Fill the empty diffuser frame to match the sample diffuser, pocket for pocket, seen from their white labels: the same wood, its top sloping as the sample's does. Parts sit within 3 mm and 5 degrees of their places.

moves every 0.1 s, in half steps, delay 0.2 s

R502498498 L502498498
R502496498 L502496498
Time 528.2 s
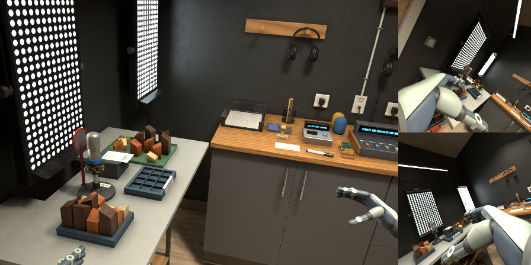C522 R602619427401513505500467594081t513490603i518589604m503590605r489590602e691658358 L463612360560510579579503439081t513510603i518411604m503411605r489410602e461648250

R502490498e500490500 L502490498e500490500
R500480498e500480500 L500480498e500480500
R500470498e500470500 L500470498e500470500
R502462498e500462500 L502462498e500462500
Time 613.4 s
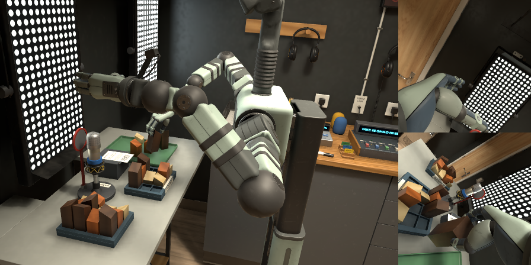C522 R464633559468595499437478425033t513516605i520562605m505562605r492536547e532562630 L444550446464510593593503536081t513510603i518411604m503411605r489410602e536586386

R511476429510452490500
R509482439508460490500
R508488458505470493500
R508494476503482495500
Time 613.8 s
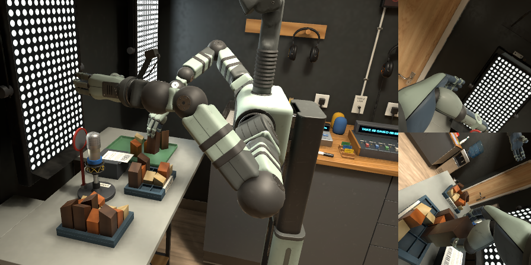C522 R465627542476597496468488406033t513516605i520562605m505562605r492536547e521551618 L443550445464510593593503536081t513510603i518411604m503411605r489410602e536586386

R504496491502492498500
hold
hold
hold
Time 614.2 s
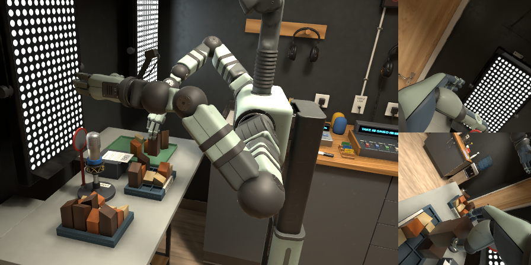C522 R466626537480598495479491403033t513516605i520562605m505562605r492536547e518549615 L444550445464510593593503536081t513510603i518411604m503411605r489410602e536586386

R503512504498500500500
R503530504
R503552504
R503572504
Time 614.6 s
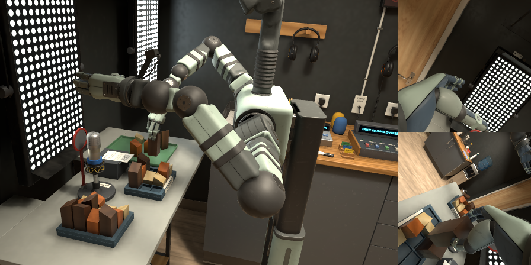C522 R466628537480598494479490403033t513516605i520562605m505562605r492536547e517551616 L444550445464510593593503536081t513510603i518411604m503411605r489410602e536586386

R501582504e463548499
R500576502e467548500
R502554502
R504532501
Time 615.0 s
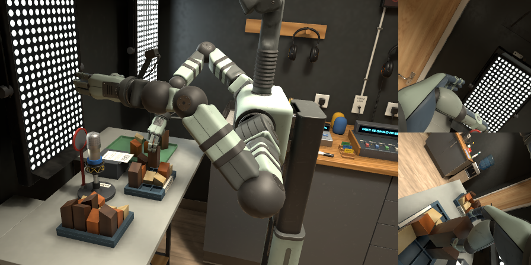C522 R466643538480598494479490403033t513516605i520562605m505562605r492536547e510560615 L443550445464510593593503536081t513510603i518411604m503411605r489410602e536586386

R504514501
hold
hold
hold
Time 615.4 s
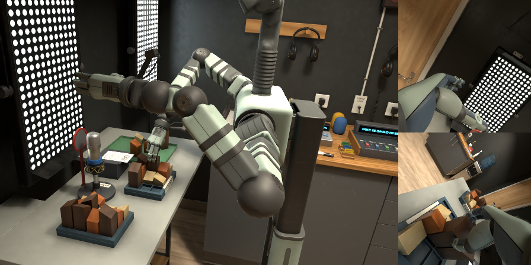C522 R466650538480598494479490403033t513516605i520562605m505562605r492536547e508563615 L444550445464510593593503536081t513510603i518411604m503411605r489410602e536586386

R500500502500500498500
R500506500502500498500
R500512500
R502516502
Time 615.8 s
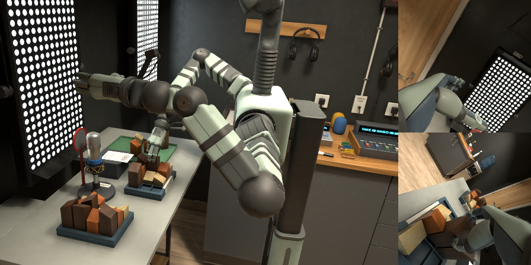C522 R466650538481598495479491403033t513516605i520562605m505562605r492536547e507563614 L444550445464510593593503536081t513510603i518411604m503411605r489410602e536586386

R502516502
R502514502500502498500
hold
R502500502500500500500
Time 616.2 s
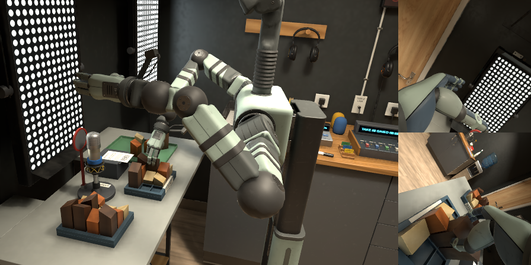C522 R466654538481598495479491403033t513516605i520562605m505562605r492536547e506565614 L444550445464510593593503536081t513510603i518411604m503411605r489410602e536586386

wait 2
Rt500508498i499496499m500496499
R502498502t500501500i500499500m500499500
Rt500499500i500501500m500501500
hold
Rt500499500i500501500m500501500
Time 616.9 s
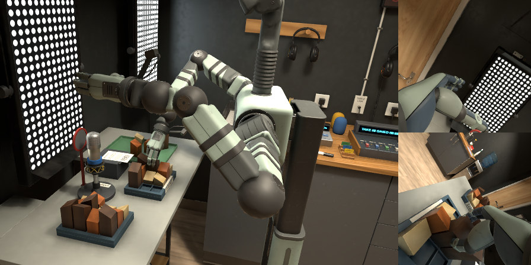C522 R466654538482598495479491403036t512514605i520563605m505563605r492536547e506565613 L444550445464510593593503536081t513510603i518411604m503411605r489410602e536586386

R502498502i500502500m500501500
R502492502t500495500i500505500m500505500
R502482502i500505500m500505500r500499504
R503460506500500502500t500497500
R502442510t501500500i500501500m500501500r500499505
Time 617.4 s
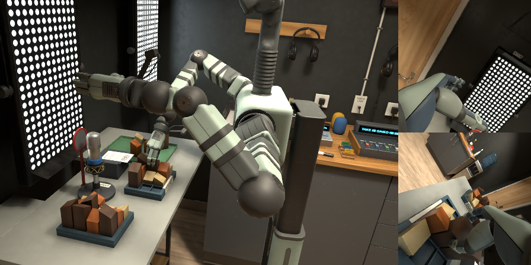C522 R466651538481598495479491403046t512510605i520568605m505568605r492535549e506564614 L443550445464510593593503536081t513510603i518411604m503411605r489410602e536586386

R499432525501500506500t500498500i500503500m500503500r500499504
R496436544504500511500r500499504
R493458569507502515500m500502500
R489482590507502517500e560514550
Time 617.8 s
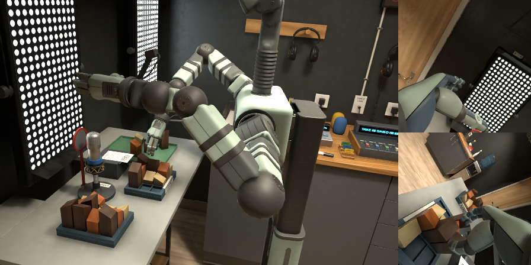C522 R465639543477597497479492403049t513508605i520570605m505570605r492534554e515556618 L444550445464510593593503535081t513510603i518411604m503411605r489410602e536586386

R483502603505502515500
R480512610504502511500
R478516610500500502500
R478516610497500494500
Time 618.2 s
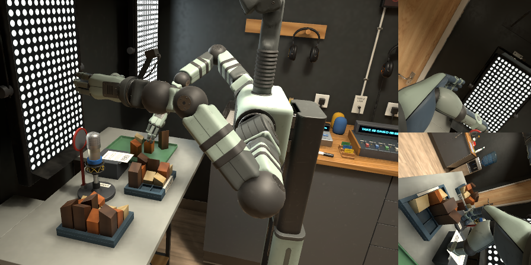C522 R461638564466594501478494403051t512508605i520571605m505571605r492534555e528561628 L444550445464510593593503535081t513510603i518411604m503411605r489410602e536586386

R479516612495500485500
R476516610492500477500
R476520606488498470500
R480526596488498468500
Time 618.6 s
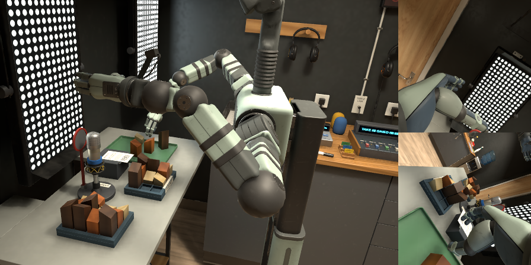C522 R456642588476597497478492403051t512508605i520571605m505571605r492534555e531565631 L444550445464510593593503536081t513510603i518411604m503411605r489410602e536586386

R484532574491498473500
R488536553492500481500
R495532529496500489500
R500524512
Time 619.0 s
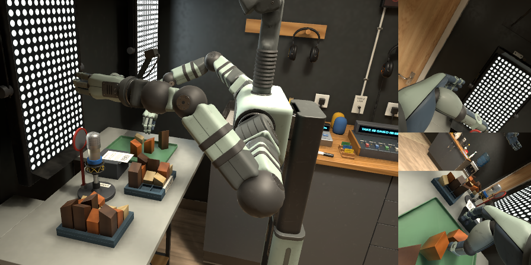C522 R453649604496599489477488403051t512508605i520571605m505571605r492534555e521569627 L443550446464510593593503536081t513510603i518411604m503411605r489410602e536586386

R502512502
hold
R502498500500500500500
hold
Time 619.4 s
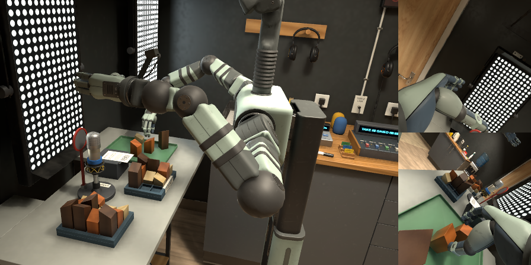C522 R453653605498599488477488403051t512508605i520571605m505571605r492534555e518572626 L444549445464510593593503536081t513510603i518411604m503411605r489410602e536586386

hold
hold
hold
hold
R504498497
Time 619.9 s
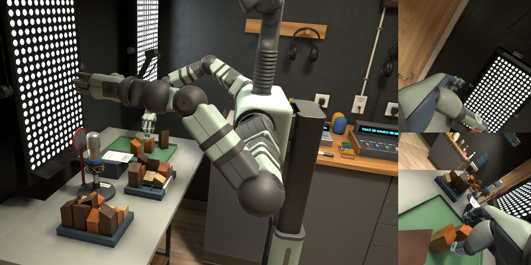C522 R453653605498599488477488403051t512508605i520571605m505571605r492534555e518572626 L444550445464510593593503536081t513510603i518411604m503411605r489410602e536586386

hold
R502498500
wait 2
R502510500
R502522500
R502538500500502500500
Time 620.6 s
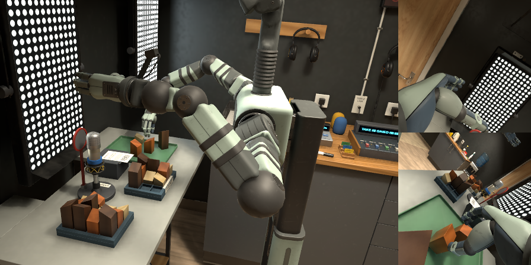C522 R453653605498599488477488403051t512508605i520571605m505571605r492534555e518572626 L444550445464510593593503536081t513510603i518411604m503411605r489410602e536586386

R502546500t500502500i500498500m500498500
R502540500t500505500i500495500m500495500
R502526502t500509500i500492500m500492500
R502514502t500506500i500495500m500495500
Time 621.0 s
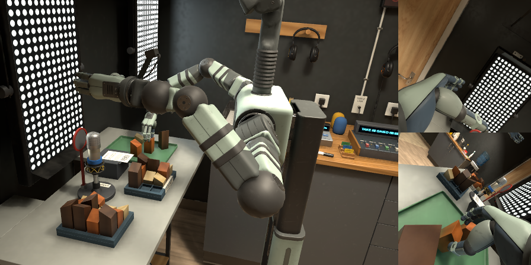C522 R453661605498599488476488404049t512509605i520570605m505570605r492534555e516577626 L444550445464510593593503536081t513510603i518411604m503411605r489410602e536586386

Rt500504500i500495500m500495500
Rt500499500i500498500m500498500
Rt500505499i499497499m500497499
R502498500t501512498i499495499m500496499r500500498
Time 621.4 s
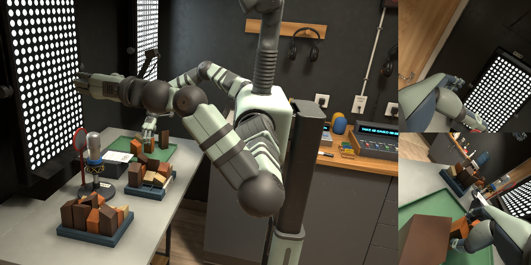C522 R452664605498599488476488404036t512514605i520563605m505563605r492534555e515578626 L444550445464510593593503536081t513510603i518411604m503411605r489410602e536586386

Rt501517497i499494499m500494498
Rr500500497
R504490497t501516497i500492499m499492498
R505478495500502500500i500491499r500500498
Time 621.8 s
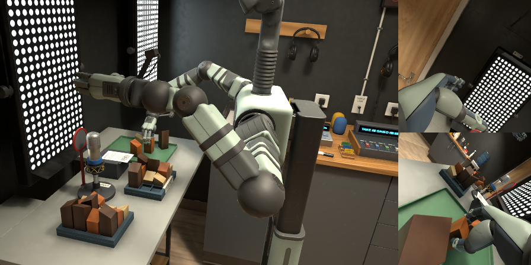C522 R452664605498599488476488404034t513517604i520563605m506563605r492534553e515578626 L444550445464510593593503536081t513510603i518411604m503411605r489410602e536586386

R506460489502510500500r500500498
R508442480502516500500m500492498r500500498e536470516
R513432463502526500500
R519434450502538498500r500500498
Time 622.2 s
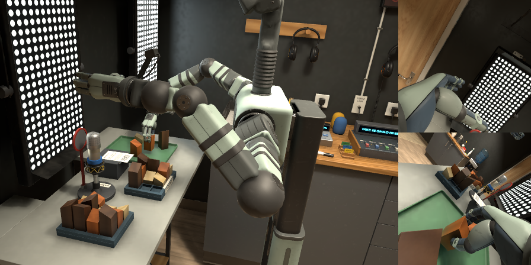C522 R453654602497599490468489406033t512516605i520562606m505562605r492534550e520573628 L443550445464510593593503536081t513510603i518411604m503411605r489410602e536586386

R521448437502548498500
R521464429502552498500
R522472424502556498500r500501499
R522474424502558500500
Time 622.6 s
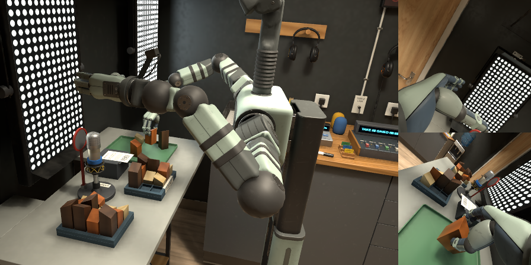C522 R457644588496600493437492423033t512516605i520562606m505562605r492534549e533570633 L444549446464510593593503535081t513510603i518411604m503411605r489410602e536586386

R522476424502558500500
R522476424500558500500
R522476424500560500500i499492498r500501499
R521478427502558500500e421424430
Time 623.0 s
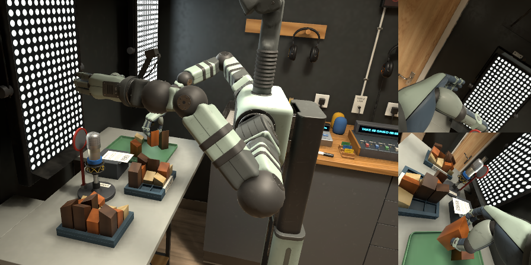C522 R461639572494600496410493457033t512516605i520562606m505562605r492535548e533565631 L444550446464510593593503536081t513510603i518411604m503411605r489410602e536586386

R519478431500554502500
R518480435498550502500
R519478439498550502500
R519480441498548502500
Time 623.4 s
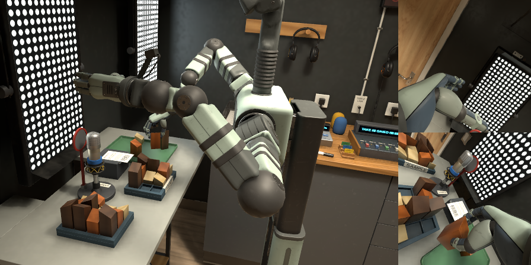C522 R465635557492600500401492494033t512516605i520562605m505562605r492536547e516547612 L443550445464510593593503536081t513510603i518411604m503411605r489410602e536586386

R517482448499542504500
R513486463499532504500
R508492480498520502500
hold
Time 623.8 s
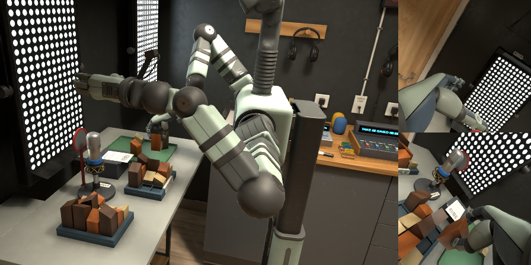C522 R467632548490599502402490518033t512516605i520562605m505562605r492536547e508534580 L444550444464509593593503536081t513510603i518411604m503411605r489410602e536586386

R503500504500502500500
hold
hold
R504506499
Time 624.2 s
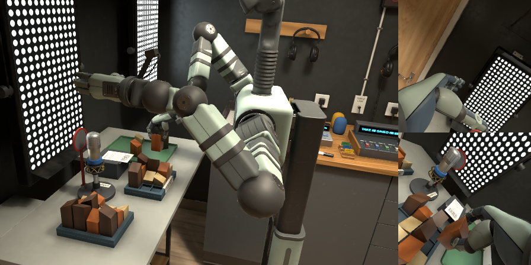C522 R468632547490599503403490522033t512516605i520562605m505562605r492536547e508533576 L443550446464510593593503535081t513510603i518411604m503411605r489410602e536586386

R504518501
R505536503498500498500
R503552504
R503564504
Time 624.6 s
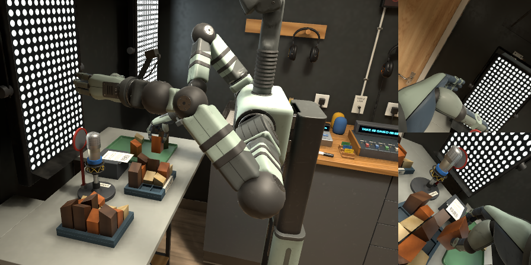C522 R468636547490600502403490522033t512516605i520562605m505562605r492536547e505536575 L444550445464510593593503536081t513510603i518411604m503411605r489410602e536586386

R502566502e452556471
R502564502
R502558502
R502542502
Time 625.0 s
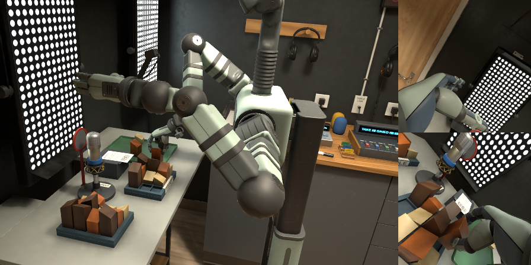C522 R468650547491600502403491522033t512516605i520562605m505562605r492536547e495546569 L443550445464510593593503536081t513510603i518411604m503411605r489410602e536586386

R502528502500498502500
R503520504
R503518504500500500500
R502514502
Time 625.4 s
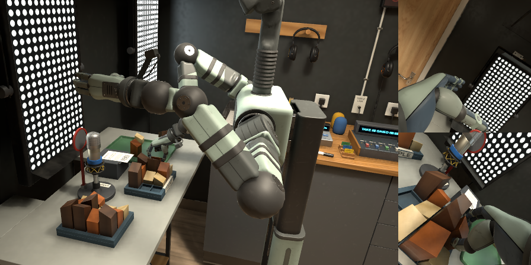C522 R468658547490599502403490521033t512516605i520562605m505562605r492536547e491553566 L444550445464510593593503536081t513510603i518411604m503411605r489410602e536586386

R502512502
R502506502
hold
hold
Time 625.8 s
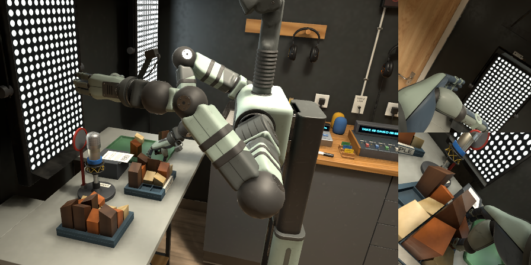C522 R468660547490600502403490522033t512516605i520562605m505562605r492536547e490555565 L444550445464510593593503536081t513510603i518411604m503411605r489410602e536586386

Rt501508498i499496499m500496499
R502498502t500499500i500499500m500499500
Ri500501500m500501500
hold
Rt500501500i500501500m500502500
R502498502t500499500i500502500
R502494502t500495500i500505500m500505500
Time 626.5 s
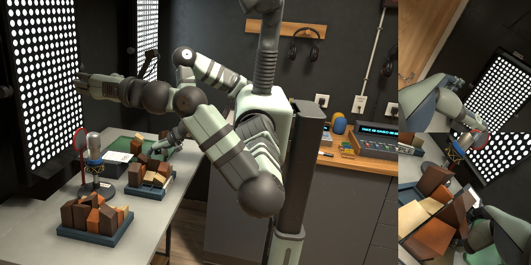C522 R468660547490600502403490522037t512514605i520564605m505564605r492536547e490555565 L444550445464510593593503536081t513510603i518411604m503411605r489410602e536586386

R502486502t500495500i500505500r500499504
R503466504r500498505
R502448510500498502500t500499500i500501500m500501500r500498505
R501438524500496508500t500498500i500502500m500502500r500500504
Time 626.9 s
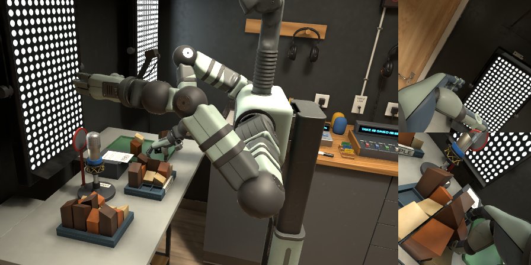C522 R468656547490600502403490521046t512509605i520568605m505568605r492534550e492552566 L443550445464510593593503536081t513510603i518411604m503411605r489410602e536586386

R498438541500494512500r500500503e535460567
R492450565501490516500e534478601
R489468580501486518500m500501500e538504637
R490484575503486516500r500500501e546532656
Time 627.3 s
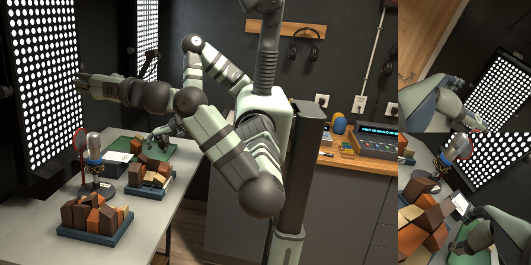C522 R467644555482598502403482517050t512508605i520570605m505570605r492534555e500543581 L444550445464510593593503535081t513510603i518411604m503411605r489410602e536586386

R494492564504486511500e562558665
R497494558504486509500
R499494557506486509500
R501494559508486509500
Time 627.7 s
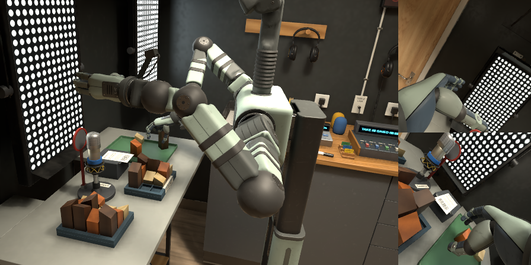C522 R464642570473596502404473506050t512508605i520570605m505570605r492534555e514554615 L443550445464510593593503535081t513510603i518411604m503411605r489410602e536586386

R501492561509484506500
R498492565511480502500
R501490579516474497500
R505490593521468492500
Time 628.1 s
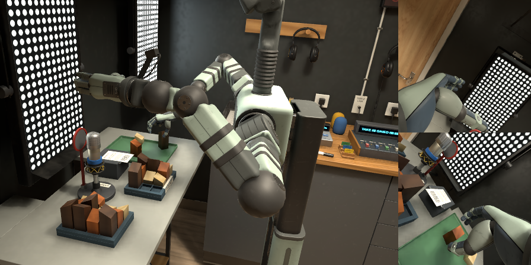C522 R464640583469595504405469494050t512508605i520570605m505570605r492534555e542575636 L444549446464510593593503535081t513510603i518411604m503411605r489410602e536586386

R511492598522464486500
R513494597523464479500
R513502589522466477500
R513510577518468476500
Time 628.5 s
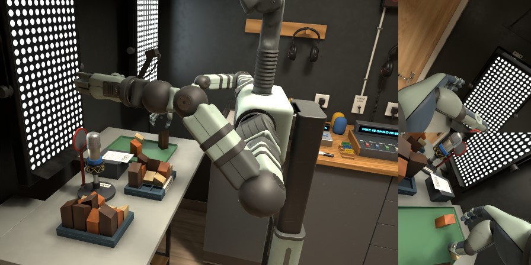C522 R465639604476596512408482466050t512508605i520570605m505571605r492534555e560592639 L444549446464510593593503535081t513510603i518411604m503411605r489410602e536586386

R512522555513476481500
R509530537510484486500
R506528519507490493500
R503522507504496497500
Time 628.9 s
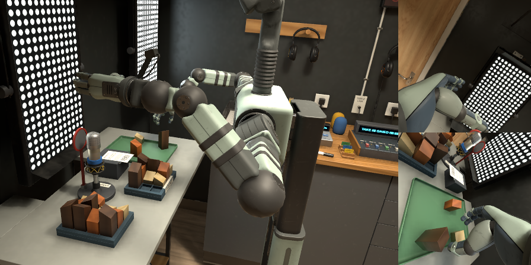C522 R468644618488598519415500448050t512508605i520570605m505571605r492534555e559590639 L443550446464510593593503536081t513510603i518411604m503411605r489410602e536586386

R504512501
hold
hold
R502508500
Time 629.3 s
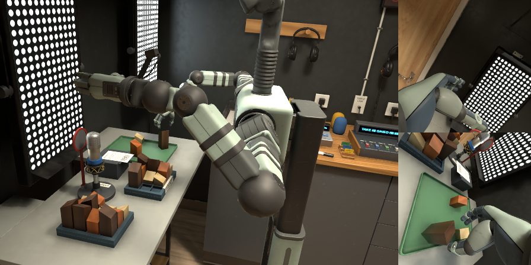C522 R468646618489597519415501447050t512508605i520570605m505571605r492534555e558590639 L444550446464510593593503536081t513510603i518411604m503411605r489410602e536586386

R502520500500502500500
R502534500
R502542500500502500500t501501500i500498500m500498500
R502536500t501504500i500494500m500495500
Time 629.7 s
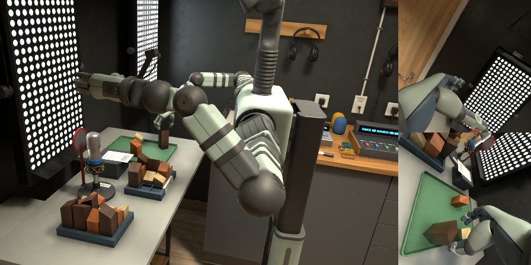C522 R468651618489597520415501448050t512508605i520570605m505571605r492534555e558590639 L444550445464510593593503536081t513510603i518411604m503411605r489410602e536586386

R502524500t500508500i500491500m500492500
R502512500t500510500i500495500m500495500
Rt500504500i500495500m500495500
Rt500499500i500499500m500499500
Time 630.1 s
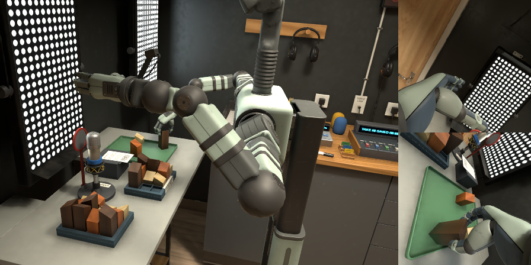C522 R468657618489597520415501448037t513514605i520563605m505564605r492534555e557590639 L444550446464510593593503536081t513510603i518411604m503411605r489410602e536586386

Rt501505499i499497499m500497499r500500499
Rt501512498i499495499m500495499r500500497
Rt501516497i499493499m500494498
hold
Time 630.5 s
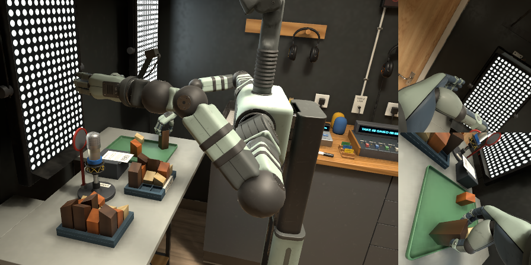C522 R468657618489597520415501448035t513515605i520562605m505562605r492534554e557590639 L444550446464510593593503536081t513510603i518411604m503411605r489410602e536586386

R502490500t501516497i499491499m499492498r500500498
R502484500r500500498
R501478496r500500498
R500474490499502504500i500491498r500500498
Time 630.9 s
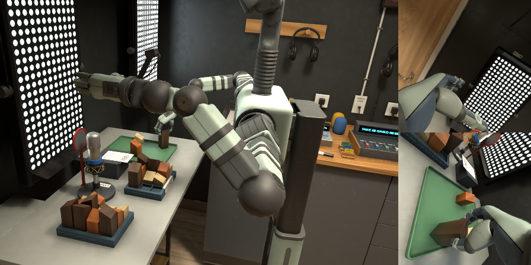C522 R468655618489597520415501448033t513516605i519561606m505562605r492534551e558590639 L444550446464510593593503536081t513510603i518411604m503411605r489410602e536586386

R495470476494508511500
R488468459489512516500r500500498
R482466436486518523500
R476464419483524526500
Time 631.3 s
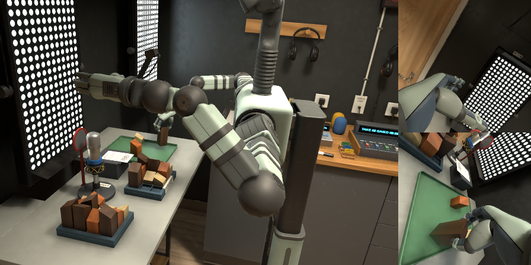C522 R465648611481597515412490454033t512516605i520561605m505562605r492534549e559592639 L444549446464510593593503535081t513510603i518411604m503411605r489410602e536586386

R476462409480526524500m500493498r500501499
R478462406483528519500
R482462406486528511500e403406484
R484464407488528502500e376384461
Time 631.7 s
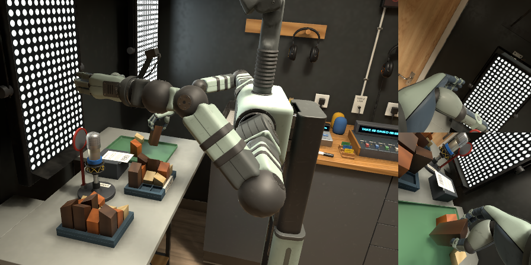C522 R460642594469595509408472472033t512516605i520561605m505562605r492534548e552584639 L444549446464510593593503536081t513510603i518411604m503411605r489410602e536586386

R489466412491526496500r500501499
R493468422496524491500
R494470428498524488500e381380368
R496468427501526484500e404398349
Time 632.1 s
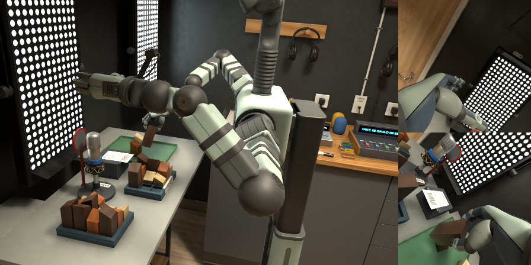C522 R457634574474596510404474493033t512516605i520561605m505562605r492536547e525557625 L443550446464510593593503536081t513510603i518411604m503411605r489410602e536586386

R500468425504528479500e427414341
R502468424508530476500e451436349
R502470426509528474500
R502474436510524476500
